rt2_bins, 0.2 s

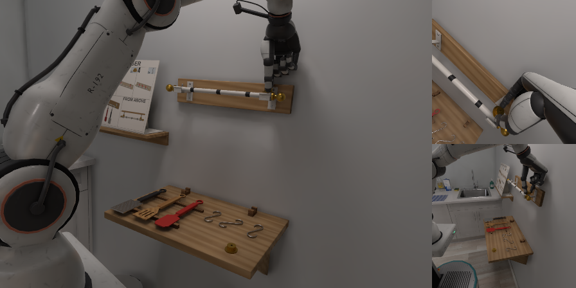R 752 39 463, 1 -1 -100, 92 39 0, 9, tips 22 43 177, 23 83 179, 9 63 99, -14 58 89, -31 58 80. Base. Camera -42 -453 448, 73 65 -20, 67 -74 7

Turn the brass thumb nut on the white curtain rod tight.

0 128 128 128 128 128 128 228 123 110 132 126 144 132 128 128 128 128 128 128 128 128 128 128 128 128
